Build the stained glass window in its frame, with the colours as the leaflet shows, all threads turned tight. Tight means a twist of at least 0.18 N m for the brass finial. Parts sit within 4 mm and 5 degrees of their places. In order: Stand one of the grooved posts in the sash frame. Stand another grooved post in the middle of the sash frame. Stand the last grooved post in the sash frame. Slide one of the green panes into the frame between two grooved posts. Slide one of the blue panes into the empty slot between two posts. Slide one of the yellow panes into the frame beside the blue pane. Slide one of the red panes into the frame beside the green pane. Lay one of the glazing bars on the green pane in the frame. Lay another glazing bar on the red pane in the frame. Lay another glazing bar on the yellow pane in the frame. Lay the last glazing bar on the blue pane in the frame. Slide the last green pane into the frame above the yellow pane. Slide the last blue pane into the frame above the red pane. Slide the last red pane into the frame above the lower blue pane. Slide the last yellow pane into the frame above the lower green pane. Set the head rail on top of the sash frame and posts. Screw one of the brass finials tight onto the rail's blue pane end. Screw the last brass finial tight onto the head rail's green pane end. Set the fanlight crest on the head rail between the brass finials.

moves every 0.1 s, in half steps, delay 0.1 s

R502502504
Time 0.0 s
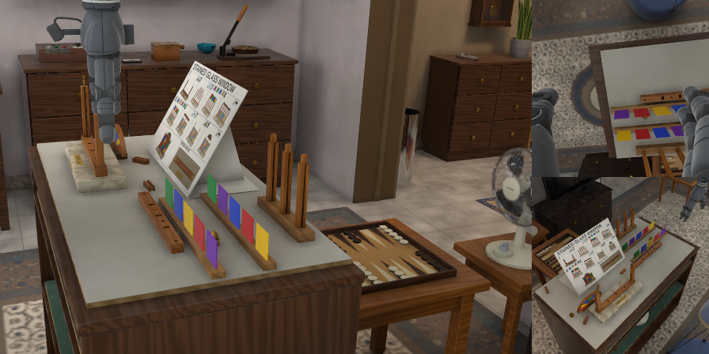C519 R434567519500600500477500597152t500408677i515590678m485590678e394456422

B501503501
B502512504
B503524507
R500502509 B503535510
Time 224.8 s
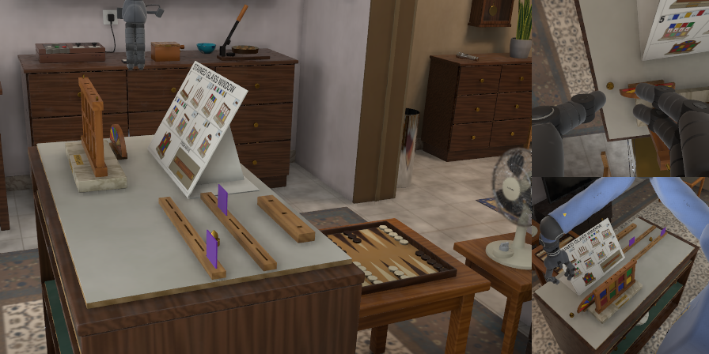C519 R406582737500600498523498403036t500470676i515528678m485528679e400456632

R488530526502464499500
R485536519502464499500
R480540514502464499500e491506522
R478544509502464499500
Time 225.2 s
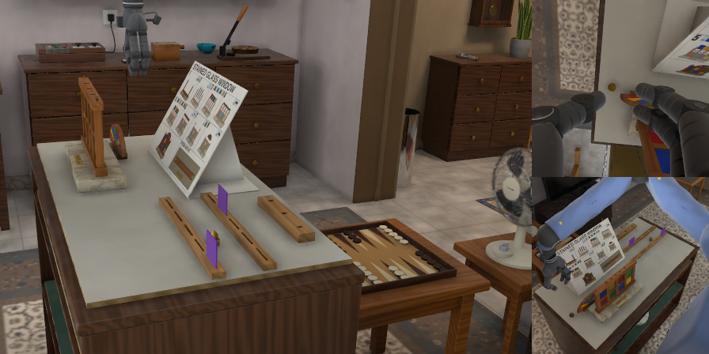C519 R404589741500600499549499413036t500470676i515528678m485528679e398457639

R472548502502464499500
R468552498500462500500
R466554494501462502500
R467556491503464501500
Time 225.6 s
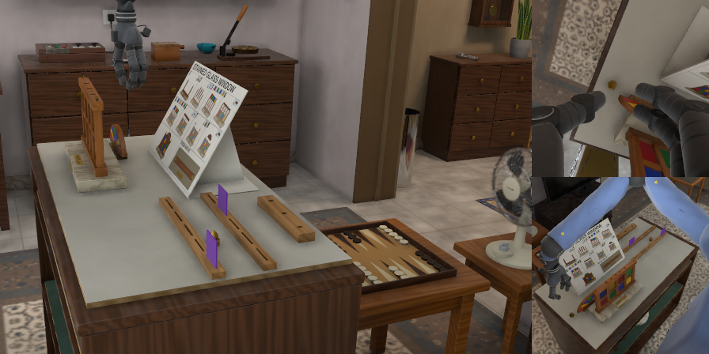C519 R398600742501600499572499431036t500470676i515528678m485528679e397459643

R467558491502464499500
R466566494500464500500
R466576494500466500500
R475580494500474500500e523558516
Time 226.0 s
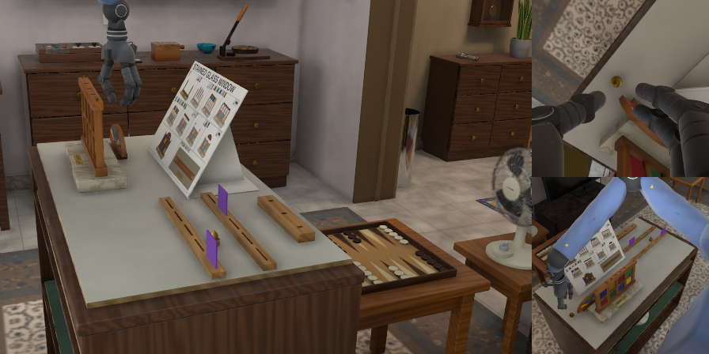C519 R391613740500600500588500453036t500470676i515528678m485528679e397463647

R485574496500484500500e531566509
R492560497
R495538498502498499500
R496518500
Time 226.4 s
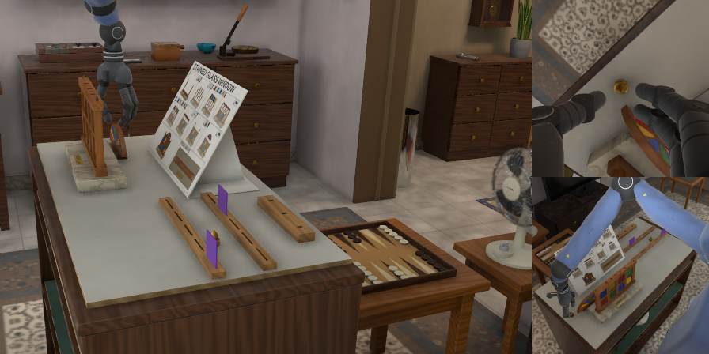C519 R389628739500600500593500462036t500470676i515528678m485528679e401475650

R496506500500500500500
hold
R500500500
R500500500
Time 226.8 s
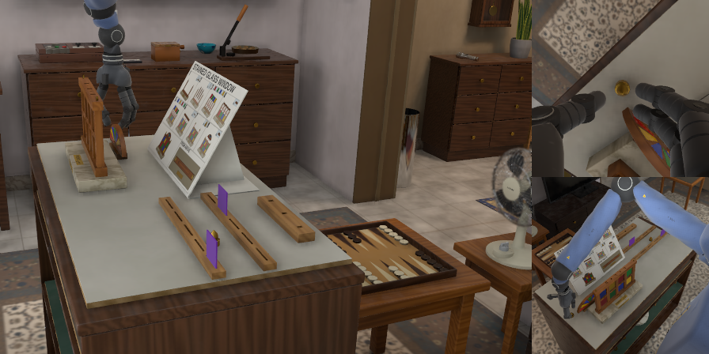C519 R388629739500600500593500463036t500470676i515528678m485528679e402477651

hold
R498508501
R498520501e511522499
R498532501e522546496
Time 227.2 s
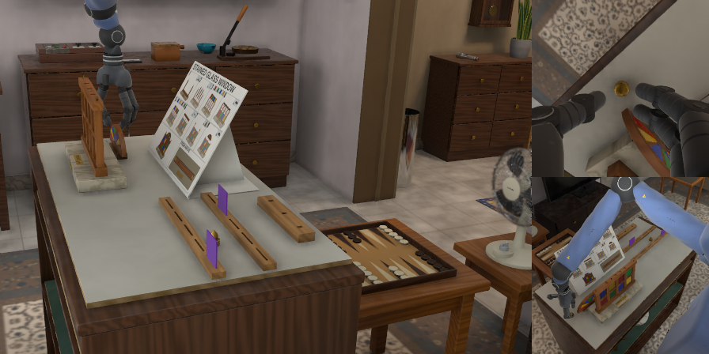C519 R389630739500600500593500463036t500470676i515528678m485528679e402477651

R499540503e525554497
R499540503e515542504
R498534501500502500500e507526505
R497522499
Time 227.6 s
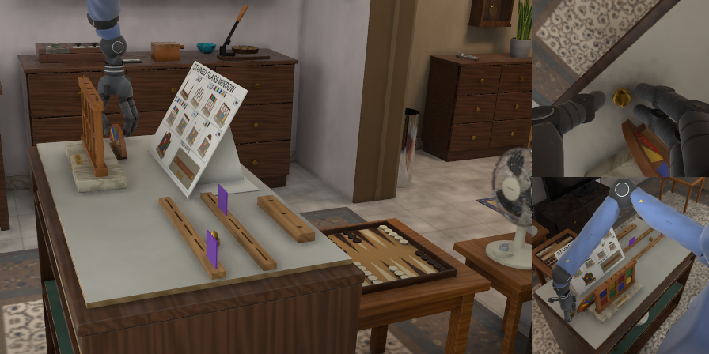C519 R389638740500600500593500462036t500470676i515528678m485528679e406487651

R497510499
hold
Rt500504501i500495500m500495500
Rt500504501m500494500
Rt500505500i500494500m500494500
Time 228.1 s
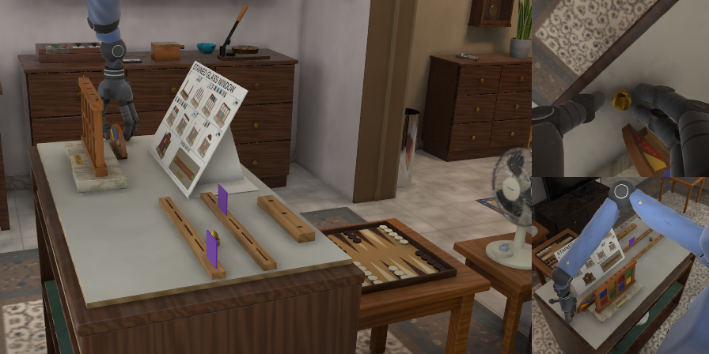C519 R389640739500600500592500462034t500471677i515527678m485527679e406489652

Rt500506500i500494500m500494500
Rt500506500i500494500m500494500
Rt500506500i500494500m500494500
Rt500506500i500494500m500497500
